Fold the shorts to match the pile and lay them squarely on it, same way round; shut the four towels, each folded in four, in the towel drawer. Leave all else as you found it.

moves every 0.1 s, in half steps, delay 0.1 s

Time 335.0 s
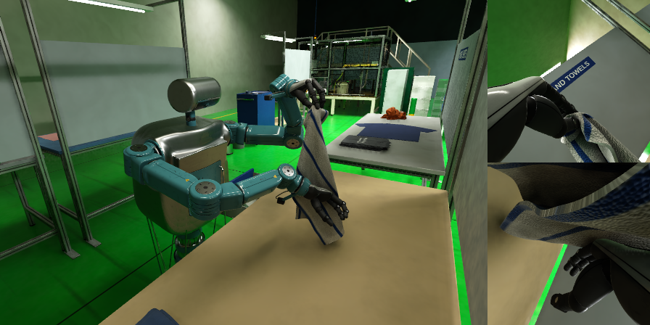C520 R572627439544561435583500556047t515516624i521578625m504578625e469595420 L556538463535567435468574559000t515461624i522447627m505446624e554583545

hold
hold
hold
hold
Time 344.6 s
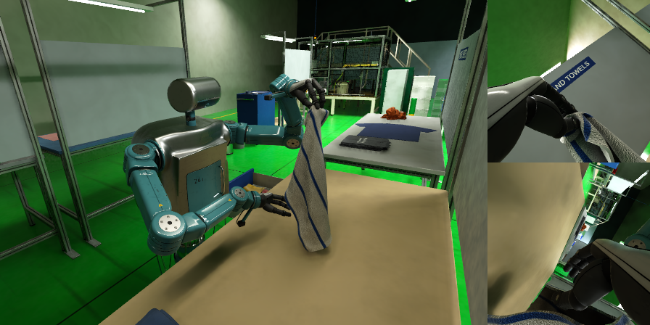C520 R538637472591536479522500598041t515519625i521575625m504575626e443612404 L556538463535567435468574559000t515461624i522447627m505446624e554583545

R538510496498496492500
R540508495498498492500
R538506496499498494500
R534506497
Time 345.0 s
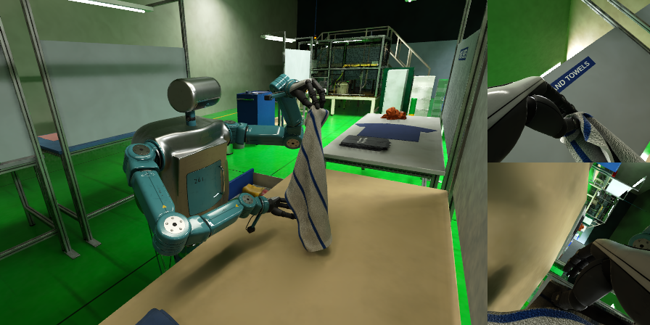C520 R546639471593530481520500598041t515519625i521575625m504575626e445615407 L556538463535567435468574559000t515461624i522447627m505446624e554583545

R531504501499498498500
R527504501499498498500
R522502501
R518502501
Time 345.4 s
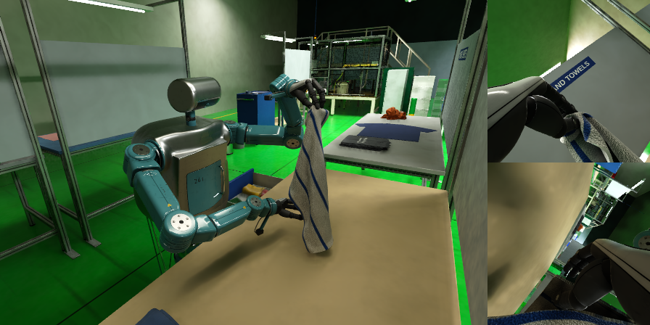C520 R553640471594528482518500598041t515519625i521575625m504575626e449614410 L556538463535567435468574559000t515461624i522447627m505446624e554583545

R510500502
hold
hold
hold
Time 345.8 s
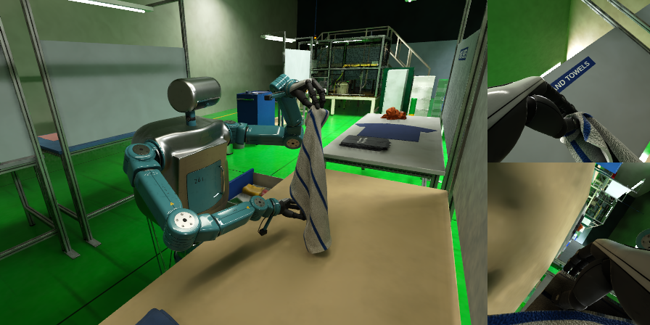C520 R555640471594528483518500598041t515519625i521575625m504575626e451614411 L556538463535567435468574559000t515461624i522447627m505446624e554583545

hold
hold
hold
hold
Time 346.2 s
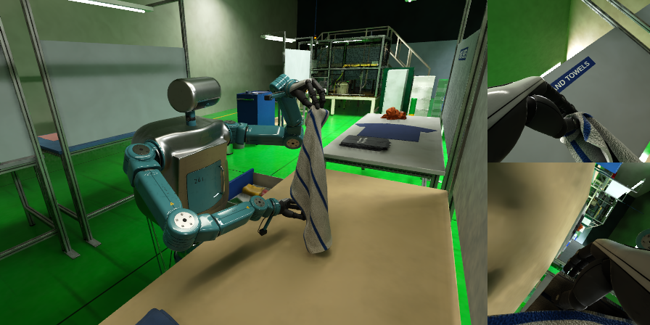C520 R555640471594528482518500598041t515519625i521575625m504575626e451614411 L556538463535567435468574559000t515461624i522447627m505446624e554583545

Rt500504500i500497500m500496500
Rt500506500i500495500m500494500
Rm500494500
Rt500505500i500495500m500494500
Rt500505500i500495500m500494500
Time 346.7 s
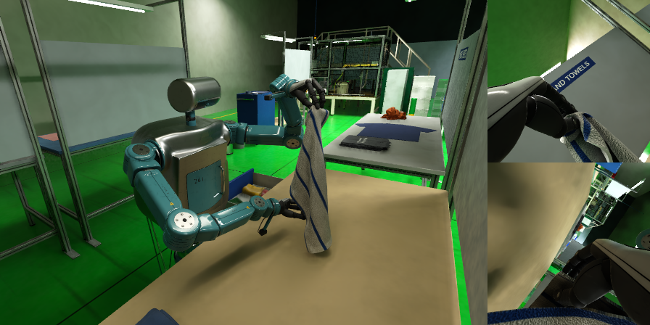C520 R555640471594528482518500598030t515524625i521570625m504569626e451614411 L556538463535567435468574559000t515461624i522447627m505446624e554583545

Rt500505500i500495500m500494500
Rt500505500i500495500m500494500
Rt500505500i500495500m500494500
Rt500505500i500495500m500494500
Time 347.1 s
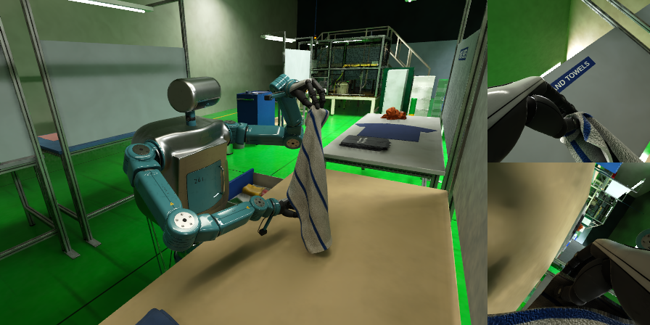C520 R555640471594528482518500598017t515530625i521564625m504561626e451614411 L556538463535567435468574559000t515461624i522447627m505446624e554583545

Rt500505500i500495500m500494500
Rt500505500i500495500m500494500
Rt500506500i500495500m500494500
Rt500506500i500495500m500494499
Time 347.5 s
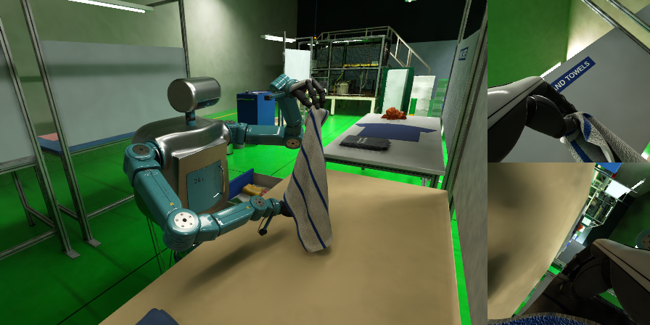C520 R555640471594528482518500598005t516536625i521558626m504554626e451614411 L556538463535567435468574559000t515461624i522447627m505446624e554583545

Rt500506500i500494500m500493499
Rt500508499i500494499
Rt500504499i500492499
Rt500506498i500495499m500496498
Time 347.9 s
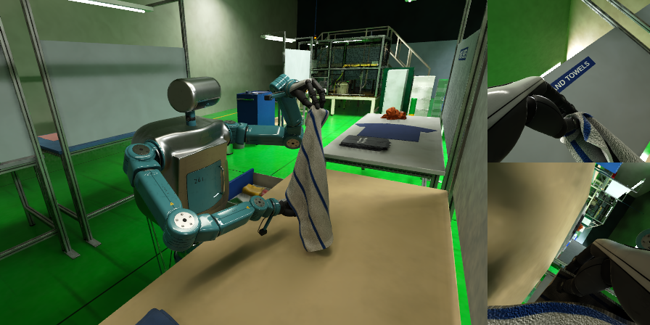C520 R555640471594528482518500598000t515537626i521555626m504551627e451614411 L556538463535567435468574559000t515461624i522447627m505446624e554583545

Rt501522492i499486495m501491495
Rt504536483i497478489m502487492
Rt505544476i497472485m502484490
Ri496473485
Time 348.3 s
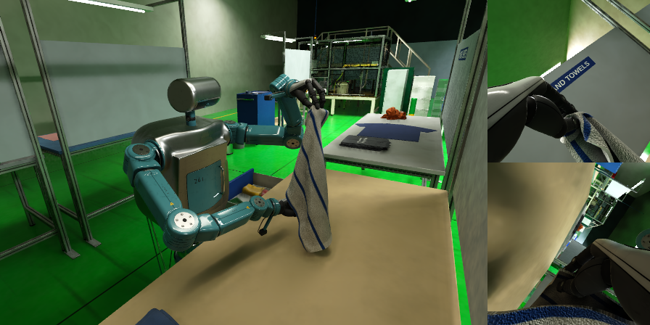C520 R555640471594528482518500598000t516539626i523553626m502548626e451614411 L556538463535567435468574559000t515461624i522447627m505446624e554583545

Rt505542477m503487492
Rm502486492
hold
hold
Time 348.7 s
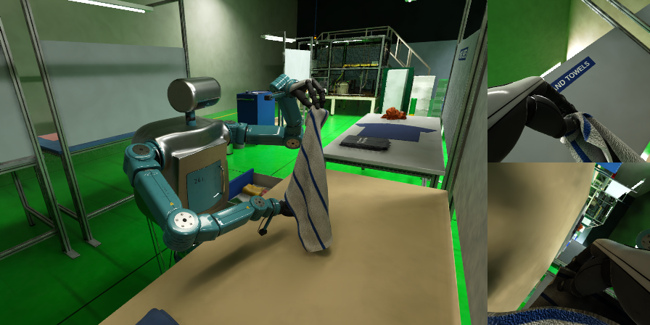C520 R555640471594528483518500598000t515539625i522554626m504548626e451614411 L556538463535567435468574559000t515461624i522447627m505446624e554583545

hold
hold
hold
hold
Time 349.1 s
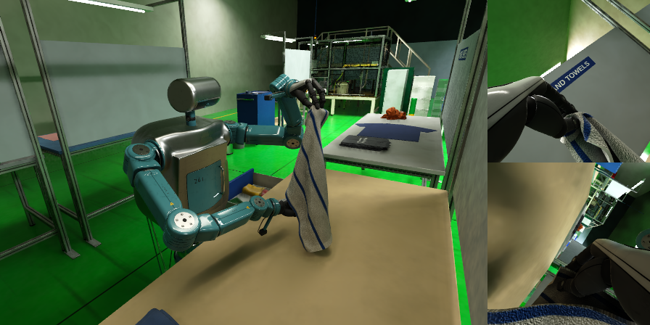C520 R555640471594528482518500598000t515539625i522554626m504548626e451614411 L556538463535567435468574559000t515461624i522447627m505446624e554583545

hold
hold
hold
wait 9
R489494496 L503502503500498500500
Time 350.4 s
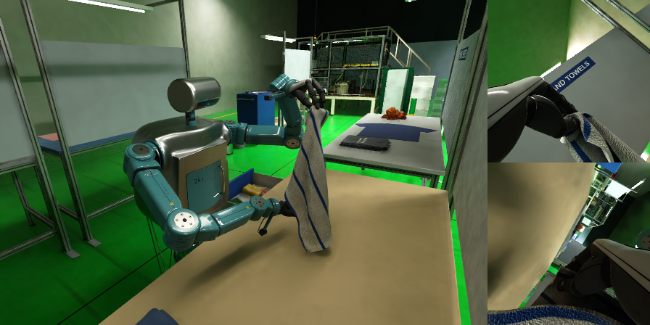C520 R555640471594528482518500598000t515539625i522554626m504548626e451614411 L556538463535567435468574559000t515461624i522447627m505446624e554583545

R477488493 L510504507500494500500
R471484489499502503500 L512504508500492500500
R468482488 L515506508503492501500
R465478487499502503500 L518508509503492501500
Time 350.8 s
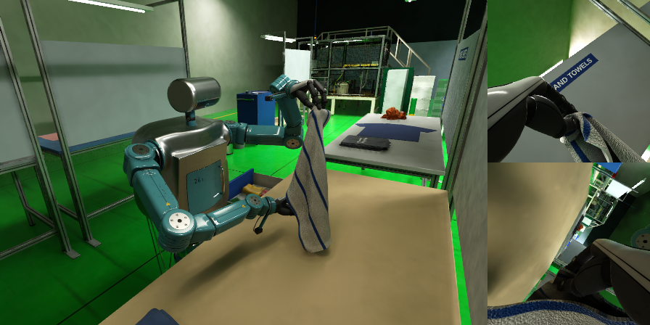C520 R551638470594529482519501598000t516539625i522554626m504548626e448613408 L558539465538567436466574558000t515461624i522447627m505446624e554583546

R462476485500502504500 L520508510503490501500
R459472479500504504500 L521510508503490501500
R458468475498504505500 L523512507503490501500
R458464471498504505500 L528516507501490502500
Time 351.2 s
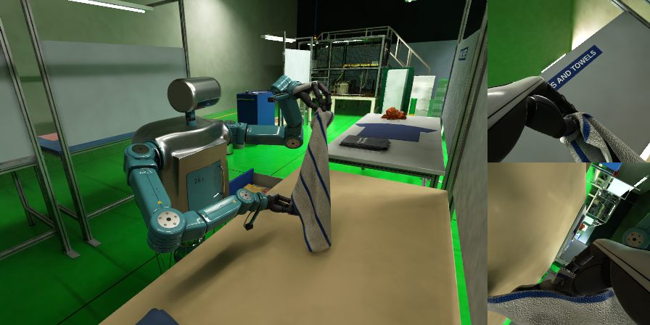C520 R542633466593532479521502598000t516539625i522554626m504548626e443608402 L563541467542569441461573557000t515461624i522447626m505446624e554584548

R459462464498504505500 L530520508502490504500
R463460458498504505500e466440465 L531522505503490503500
R467456453497504508500e467430467 L532524503503490501500
R474456448497504508500e465428472 L532524503503490501500
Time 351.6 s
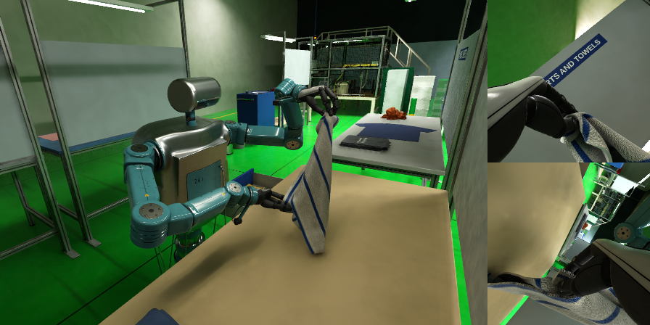C520 R534624458591535476524504597000t516539625i522554626m504548626e436598395 L569545468544571445456571555000t515461624i522447626m505446624e554586550

R478458444497504508500 L532524503501490502500
R484458441496504506500 L531524501501490502500
R487460440497504508500 L530528499503490501500
R494460439497502508500 L532526498503490501500
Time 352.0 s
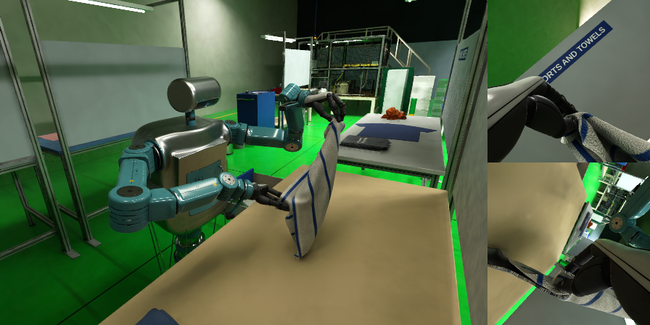C520 R529616446588539473526508596000t516539625i522554626m504548626e429583390 L576551469547572449451570552000t515461624i522447626m505446624e554589551

R497460437497502508500 L531526496503492503500
R500460438496504506500 L531526496502492504500
R503462439497504508500 L531526495501490502500
R505462440497504508500 L531526495503490501500
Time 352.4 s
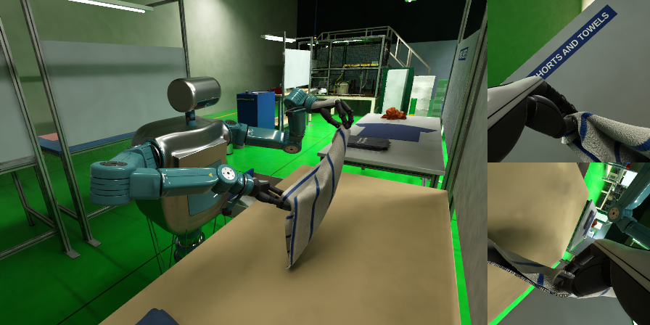C520 R529608432585543470528511595000t516539625i522554626m504548626e422567389 L583556468549574453446568550000t515461624i522447626m505446624e554591552

R511460442497504508500 L530524493503492501500
R513462443496504506500e522356576 L528522494500494500500
R513460443496504506500e521392570 L528520494500494500500
R513466448497504508500e511448539 L527520492500494500500
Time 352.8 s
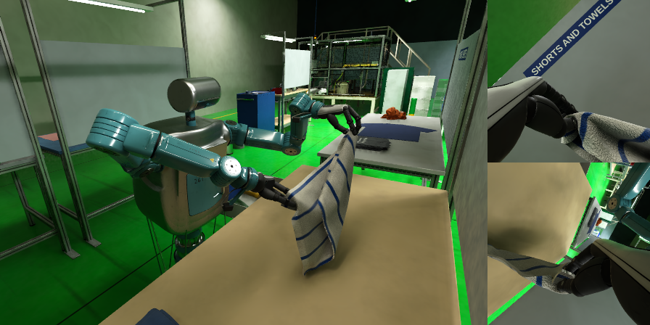C520 R531600420583546468529515595000t516539625i522554626m504548626e423541399 L589562467551574457443567548000t515461624i522447626m505446624e553594551

R514472449497504508500e507482515 L524518489500494500500
R516474449497504508500e508494507 L524520489501494502500
R521470446497504508500e512496508 L529520491501494502500
R524468443497504508500e519498507 L531522490
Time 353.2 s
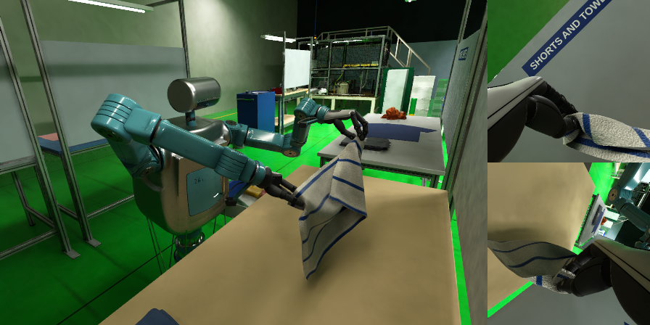C520 R534593409579550465530518594000t516539625i522554626m504548626e425533405 L595566465552575459441566546000t515461624i522447626m505446624e553595550

R528468441496504506500e526500508 L532522488500494500500
R530470442496504506500e533504509 L531522486500494500500
R533472443496504506500e537512505 L530522484501494502500
R534472445496504506500e538520500 L529520487503494501500
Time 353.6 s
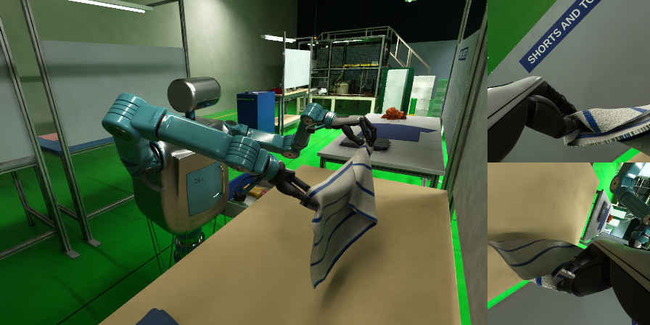C520 R540587397576553462531522592000t516539625i522554626m504548626e431534406 L602570462553575462438566543000t515461624i522447626m505446624e552597548

R534476449498502505500e542526500 L527516487500494500500
R532478454498502505500e545530501 L525516486500494500500
R532480459497502503500e546530503 L523516487
R528482461497504503500e546532503 L521514488502496499500
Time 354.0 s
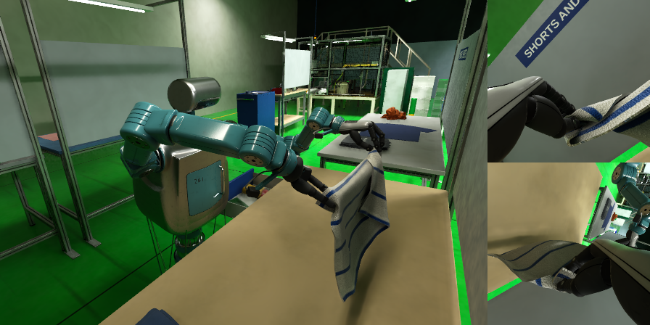C520 R547582387573556460531525592000t516539625i522554626m504549626e439539407 L607574459554576464436565541000t515461624i522447626m505446624e552597545

R526484466e545532506 L518510492500496500500
R524486471496502502500e545534508 L515510491500496500500
R521488475496502502500e545534512 L515508493
R516490477e544534515 L513508494500498500500e498496496
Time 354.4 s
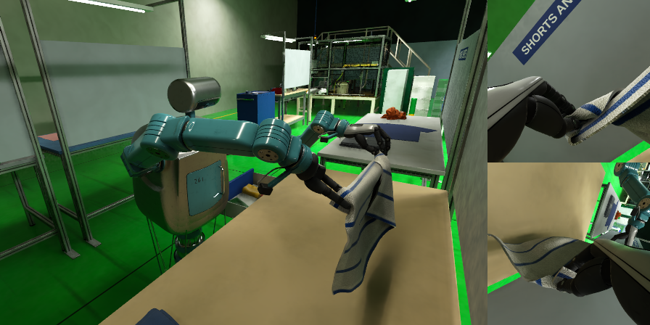C520 R553579380571557458531528591000t516539625i522554626m504549626e449546408 L611577457555576466435565540000t515461624i522447626m505446624e551597542

R508494485500502500500
hold
hold
R501500497 L503502503
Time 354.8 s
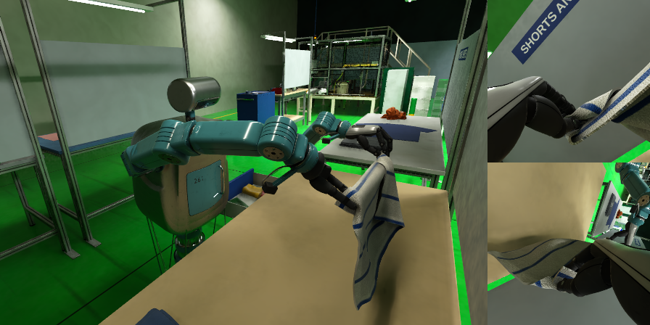C520 R554578378571557458532528591000t516539625i522554626m504549626e455550410 L612577456555576466435565539000t515461624i522447626m505446624e551596541

L503502503
hold
hold
hold
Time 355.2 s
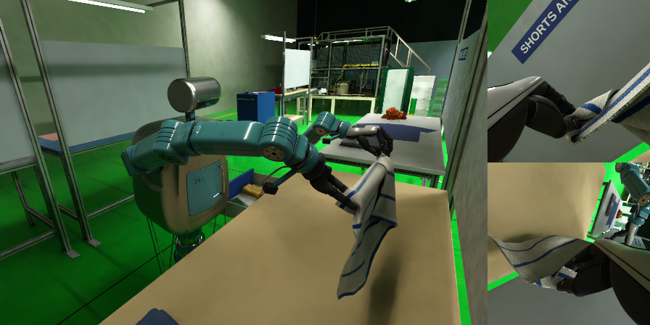C520 R554578378570557458532528591000t516539625i522554626m504549626e455550410 L612577456555576466435565539000t515461624i522447626m505446624e551596541

hold
hold
hold
hold
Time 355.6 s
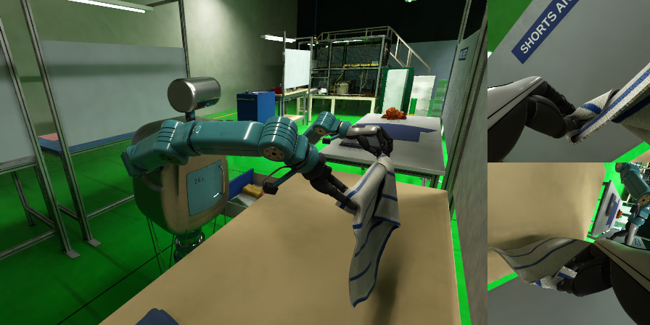C520 R554578378570557458532528591000t516539625i522554626m504549626e455550410 L612577456555576466435565539000t515461624i522447626m505446624e551596541

hold
hold
hold
hold
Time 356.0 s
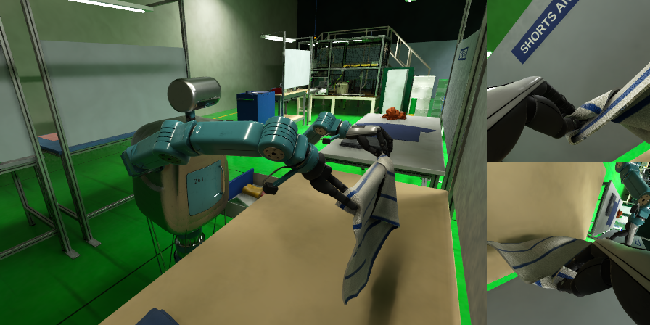C520 R554578378570557458532528591000t516539625i522554626m504549626e455550410 L612577456555576466435565539000t515461624i522447626m505446624e551596541

hold
hold
hold
hold
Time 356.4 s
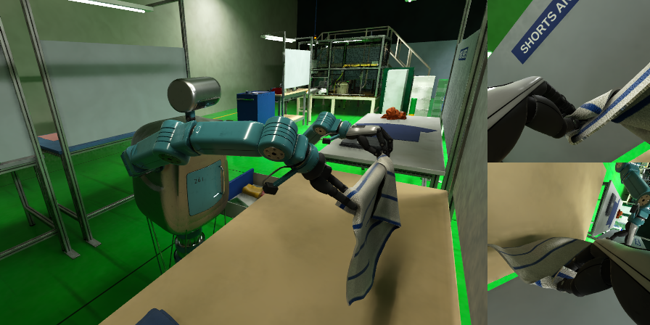C520 R554578378570557458532528591000t516539625i522554626m504549626e455550410 L612577456555576466435565539000t515461624i522447626m505446624e551596541

hold
hold
hold
hold
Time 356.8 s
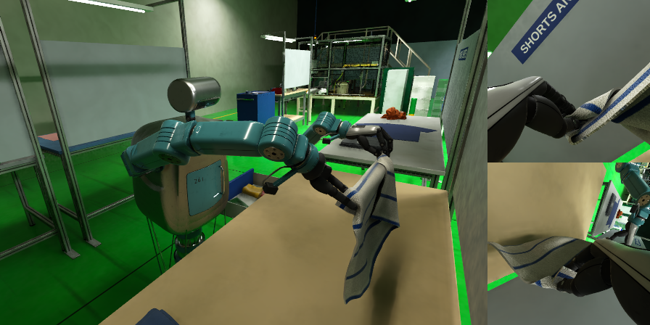C520 R554578378570557458532528591000t516539625i522554626m504549626e455550410 L612577456555576466435565539000t515461624i522447626m505446624e551596541

hold
hold
hold
hold
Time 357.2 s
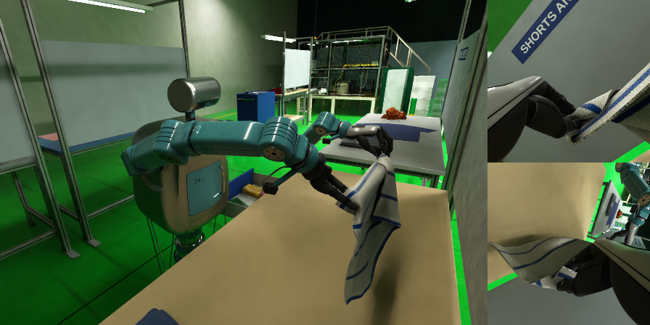C520 R554578378570557458532528591000t516539625i522554626m504549626e455550410 L612577456555576466435565539000t515461624i522447626m505446624e551596541

hold
hold
hold
hold
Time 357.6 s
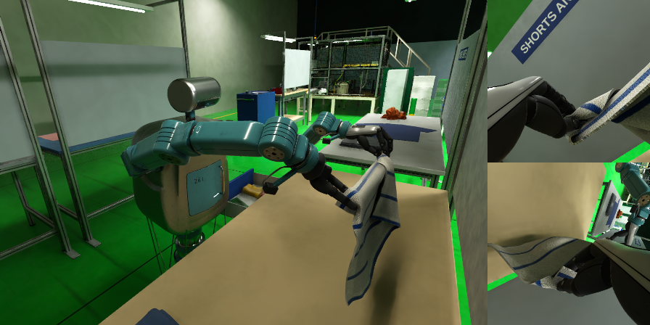C520 R554578378570557458532528591000t516539625i522554626m504549626e455550410 L612577456555576466435565539000t515461624i522447626m505446624e551596541

hold
hold
hold
hold
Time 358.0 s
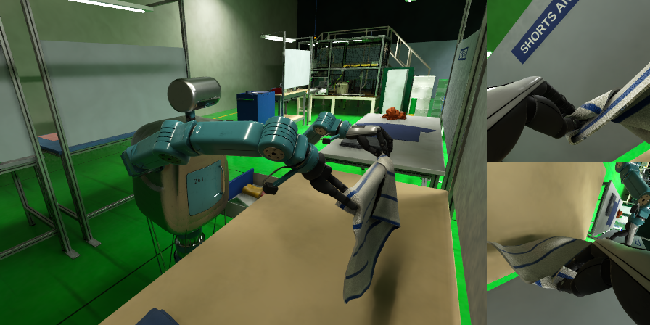C520 R554578378570557458532528591000t516539625i522554626m504549626e455550410 L612577456555576466435565539000t515461624i522447626m505446624e551596541

hold
hold
hold
hold
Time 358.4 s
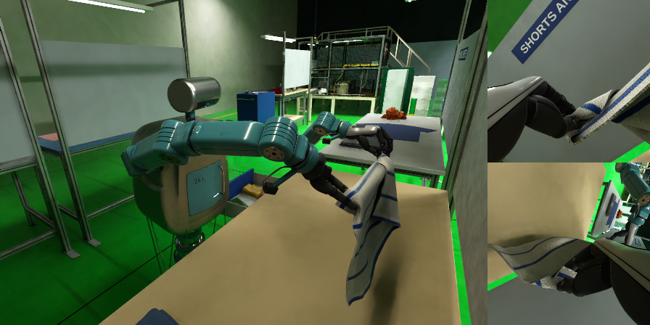C520 R554578378570557458532528591000t516539625i522554626m504549626e455550410 L612577456555576466435565539000t515461624i522447626m505446624e551596541

hold
hold
R499500498 L502502504
R498508496 L502512504503498501500
